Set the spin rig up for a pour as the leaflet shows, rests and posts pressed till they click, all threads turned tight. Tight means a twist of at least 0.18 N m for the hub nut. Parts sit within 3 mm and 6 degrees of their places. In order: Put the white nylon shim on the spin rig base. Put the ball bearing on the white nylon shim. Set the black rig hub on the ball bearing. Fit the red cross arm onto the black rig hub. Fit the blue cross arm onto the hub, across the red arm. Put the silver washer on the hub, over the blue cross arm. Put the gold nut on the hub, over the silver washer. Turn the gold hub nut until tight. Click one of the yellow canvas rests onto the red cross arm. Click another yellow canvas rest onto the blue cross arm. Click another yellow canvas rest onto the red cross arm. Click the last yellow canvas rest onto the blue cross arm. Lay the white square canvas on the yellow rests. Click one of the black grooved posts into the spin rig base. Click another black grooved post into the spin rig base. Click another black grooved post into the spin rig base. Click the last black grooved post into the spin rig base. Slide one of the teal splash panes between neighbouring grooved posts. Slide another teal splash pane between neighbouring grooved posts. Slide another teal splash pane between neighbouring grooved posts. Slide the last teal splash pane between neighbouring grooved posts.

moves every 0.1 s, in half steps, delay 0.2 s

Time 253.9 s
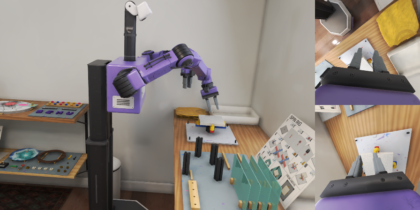C516 R590612631534593489406535505033e531530570 L556596699500600500574500567033e488554747

hold
hold
hold
R491500482502504504511
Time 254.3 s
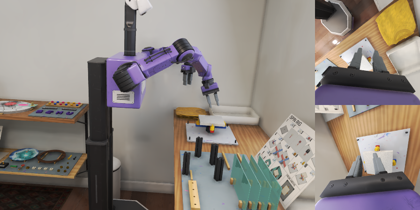C516 R590608631534594489406534505033e532524570 L556592699500600500574500567033e488548747

R480500461502510506500
R466502432505516512500
R453502406507522516500
R442506387509528520500e487462403
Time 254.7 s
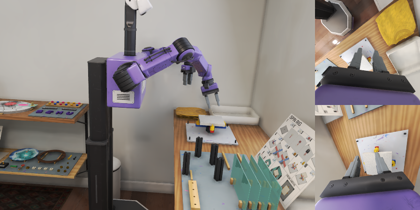C516 R588608627531594489406532509044e531522567 L556592699500600500574500567033e488548747

R435508371509532522500e482466389
R431514365511534523500e478472379
R429520364511534523500e471478377
R429526364513534523500e467486376
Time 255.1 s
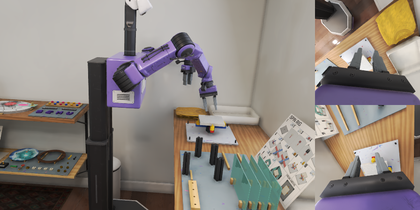C516 R581609611522597490405524522044e530517556 L556592699500600500574500567033e488548747

R429534366513534521500e466496378
R431548369515534521500e466508382
R436560379513532519500e468520390
R447574399511526515500
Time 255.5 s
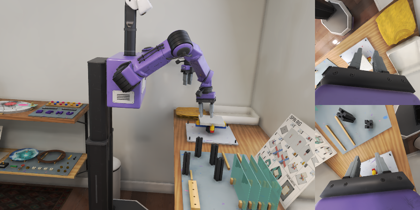C516 R570613588508600495410510542044e524515533 L556592699500600500574500567033e488548747

R458580424509520512500
R474572453
R485556475
R493534490
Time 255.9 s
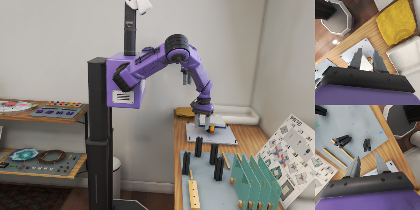C516 R563625575501600500415501553044e522519521 L556592699500600500574500567033e488548747

R496518496 L500500500
hold
hold
hold
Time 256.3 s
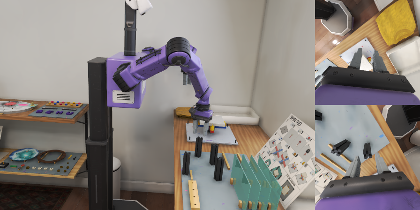C516 R562629573500600500415500553044e523521521 L556592699500600500574500567033e488548747

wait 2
R500514500502504502500
R500530500502508502500
R500546500
R502552502500506500500e523528513
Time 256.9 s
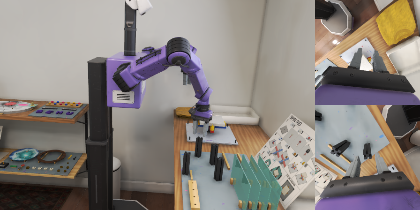C516 R562631573500600500416500555044e524522521 L556592699500600500574500567033e488548747

R500548502
R500538502500502500500
hold
hold
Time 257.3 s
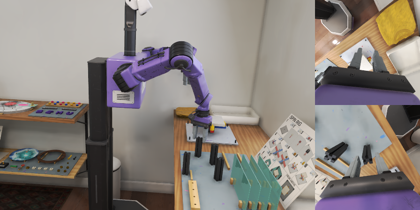C516 R562637574499600500418499557044e527525523 L556592699500600500574500567033e488548747

R500504498
hold
hold
hold
R498500500500500500460
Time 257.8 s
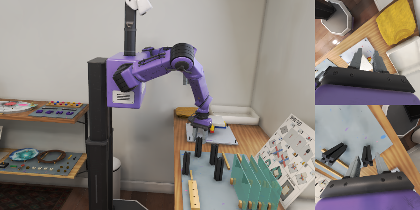C516 R562639573499600500418499557044e528526524 L556592699500600500574500567033e488548747

R498500500500500500460
R500500500500500500468
R500500500
R500498500
R500486500
R500468506500498500500
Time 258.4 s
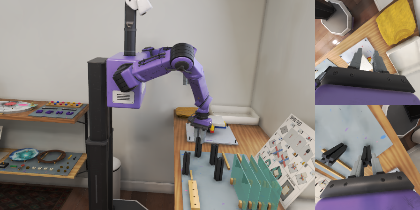C516 R562639573499600500418499557025e528526524 L556592699500600500574500567033e488548747

R497444528500492500500
R495428556500484500500
R491428591500472500500e504472540
R488438619500464500500e517482559
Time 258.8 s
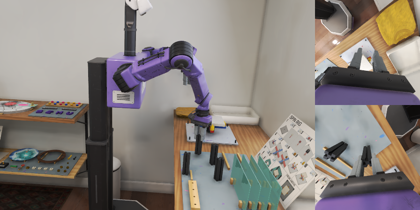C516 R562633576499600500416499555025e526523524 L556592699500600500574500567033e488548747

R485454637500458500500e528494575
R486468645500456500500e533502588
R486478647502454500500e533510594
R486484645502456500500e531516596
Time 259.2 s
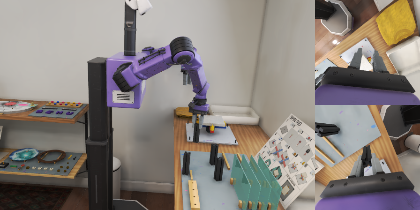C516 R560625592499600500408500540025e528521531 L556592699500600500574500567033e488548747

R485490631502460500500e527520589
R486492615502466500500e520522577
R491496589502472500500
R493498566502480500500
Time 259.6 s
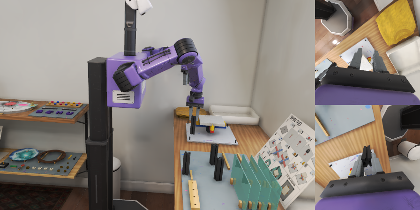C516 R557623615499600500401499516025e533523549 L556592699500600500574500567033e488548747

R496498540
hold
hold
hold
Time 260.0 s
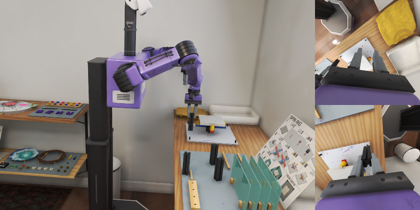C516 R557623624499600500400499507025e534525555 L556592699500600500574500567033e488548747

R500500502
hold
hold
hold
hold
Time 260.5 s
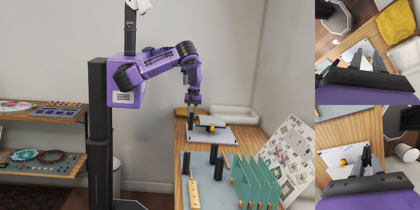C516 R557623624499600500400499507025e534525555 L556592699500600500574500567033e488548747

R500512496500498498500
R500526494
R500544494
R502554494
R502550496
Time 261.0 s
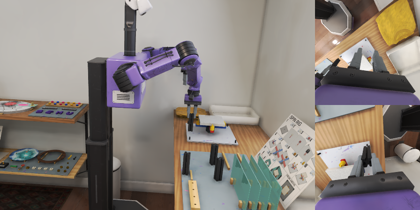C516 R557625624500600500400500506025e535526555 L556592699500600500574500567033e488548747

R502540498
R500530498e508520504
R500524500
R498520500
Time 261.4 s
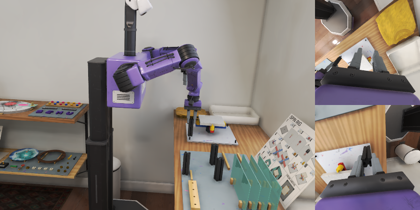C516 R557633623500600500400500506025e536530557 L556592699500600500574500567033e488548747

R500516500
hold
hold
hold
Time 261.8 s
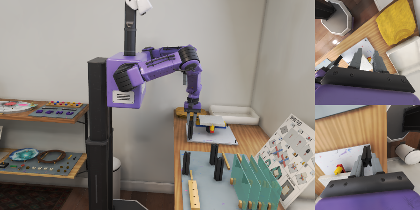C516 R557635623500600500400500506025e537532557 L556592699500600500574500567033e488548747

hold
hold
R500502498
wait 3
R500508498
R500514498
R500520498
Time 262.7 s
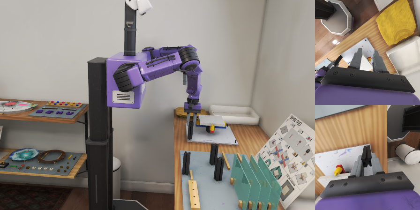C516 R557636623500600501400500506025e537532557 L556592699500600500574500567033e488548747

R500520498
R500520498498500500500
R500520498
hold
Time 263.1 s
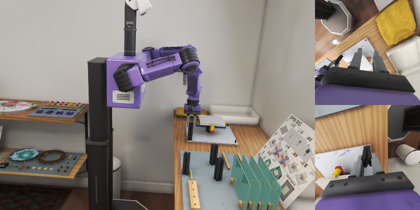C516 R557638623500600501400500506025e538533558 L556592699500600500574500567033e488548747

hold
hold
hold
R500510498
R500502498
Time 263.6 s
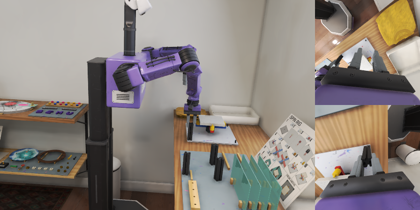C516 R557638623500600500400500506025e538534558 L555592699500600500574500567033e488548747

R500498498
hold
R500496498
hold
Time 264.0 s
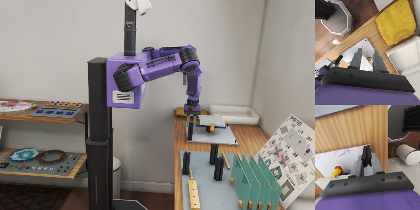C516 R557638624500600500400500506025e537533558 L556592699500600500574500567033e488548747

hold
hold
hold
R500496498500500500516
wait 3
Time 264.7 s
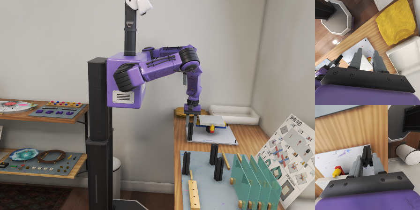C516 R557638623500600500400500506041e537533558 L556592699500600500574500567033e488548747

R500492500
R500478500
R500456500e493480486
R498434500e489468481
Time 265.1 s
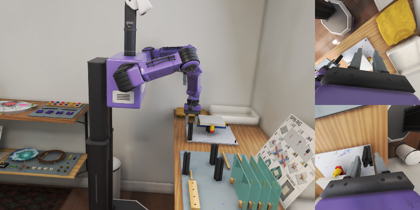C516 R557637623500600500400500506041e537532558 L556592699500600500574500567033e488548747

R498426498e487464479
R498432500e487468485
R500452500
hold
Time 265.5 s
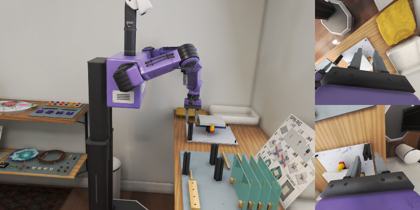C516 R557628623500600501400500506041e536529556 L556592699500600500574500567033e488548747

R500488500
hold
hold
hold
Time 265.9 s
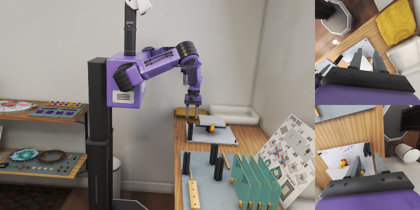C516 R557623623500600500400500506041e535526554 L556592699500600500574500567033e488548747

hold
B500500504
B500500513
B500500524
L498500502 B500500534
B500500543
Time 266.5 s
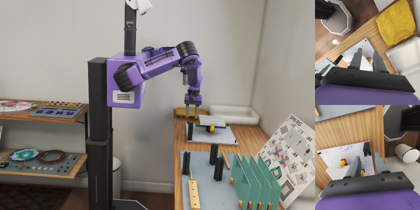C516 R557623625500600501400500504041e536526557 L554592701500600500573500569033e484548748

R498500502 L498500504500498500500 B500500552
L498500502 B500500560
R498500502 B500500568
B500500574
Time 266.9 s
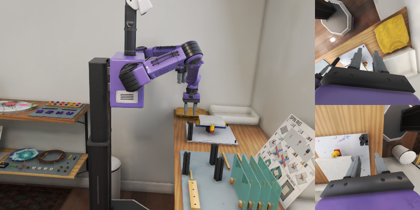C516 R555624638500600500400500492041e544526568 L543592713500600500564500577033e465548751

B500500579
R498500502500498500500 B500500583
L498500500 B500500586
B500500589
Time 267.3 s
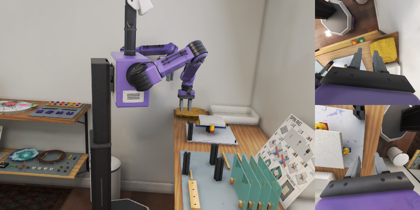C516 R549624656500600500403500474041e550526583 L524592727500600500548500588033e444548751

B500500589
B500500589
B500500587
B500500584
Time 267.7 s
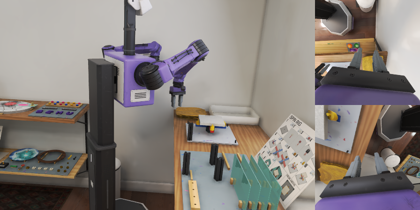C516 R534624680500600500414500448041e555526614 L491592742500600500523500597033e404549742

L500498498 B500500580
B500500575
B500500569
B500500562
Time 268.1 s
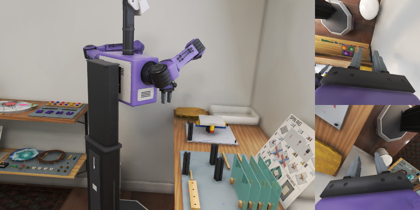C516 R517624697500600500428500430041e553526636 L461592747500600500500500600033e377549727

R502500498 B500500553
B500500545
L504500500 B500500535
R504500500 B500500526
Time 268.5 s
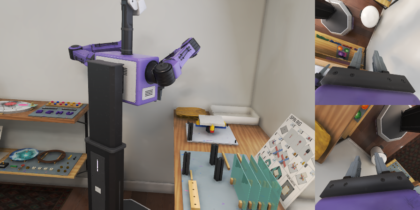C516 R503624706500600500441500419041e549526651 L439592746500600500483500599033e360549714

B500500516
R504500500500502500500 L504500500
hold
hold
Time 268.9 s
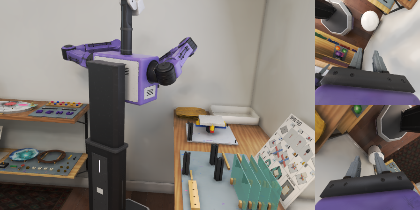C516 R497624709500600500447500415041e547526656 L430592745500600500477500597033e355548709

hold
hold
hold
R516494499500504500503
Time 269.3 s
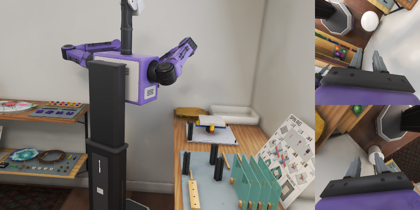C516 R498624709500600500446500416041e547526656 L431592745500600500477500597033e356548709

R536488498500512500500
R574484494500522500500
R608484490500534500500
R635486483500542500500e569484438
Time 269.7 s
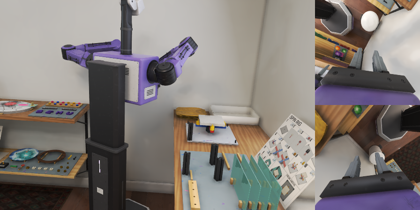C516 R500623709500600500443500418044e548525655 L431592745500600500477500597033e356548710

R651490474500548500500e574486428
R654492464500550500500e574488422
R654494456500550500500e568488416
R649496446500550500500e563488413
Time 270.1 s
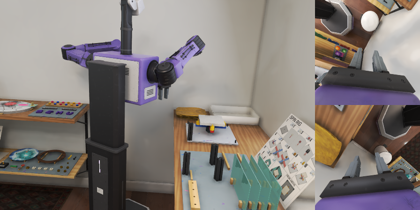C516 R520621707499600501427500431044e557522647 L431592745500600500477500597033e356548710

R647496438498550500500e559492409
R645498430498550500500e555492403
R640498421498550498500e549496401
R636500413498550498500
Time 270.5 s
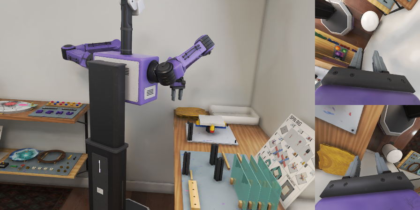C516 R545620698499600501410499456044e570520631 L431592745500600500477500597033e356548709

R629500405500550498500
R625500397500550500500
R618500392500550500500e528506380
R612500384498550500500e521512375
